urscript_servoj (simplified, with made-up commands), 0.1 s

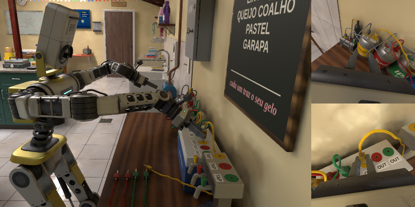R joints 98 23 -100 68 -130 58 -110, 712 -160 186, 81 -12 -58, -16 -99 -1, 17. L joints 113 68 -99 132 43 -94 89, 468 329 256, 77 42 -47, 49 -87 2, 32. Torso joints 408. Base. Camera 619 -1019 553, -10 95 -28, 99 11 2
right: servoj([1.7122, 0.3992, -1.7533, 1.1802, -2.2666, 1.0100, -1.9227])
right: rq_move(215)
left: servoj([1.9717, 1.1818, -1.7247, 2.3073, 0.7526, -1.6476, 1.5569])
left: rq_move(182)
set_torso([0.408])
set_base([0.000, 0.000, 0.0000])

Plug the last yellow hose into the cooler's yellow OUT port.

right: servoj([1.6466, 0.3622, -1.7738, 1.0995, -2.2141, 0.9898, -1.9674])
right: rq_move(255)
left: servoj([1.9708, 1.1683, -1.7246, 2.2873, 0.7575, -1.6436, 1.5510])
set_torso([0.406])
set_base([0.000, 0.000, 0.0004])
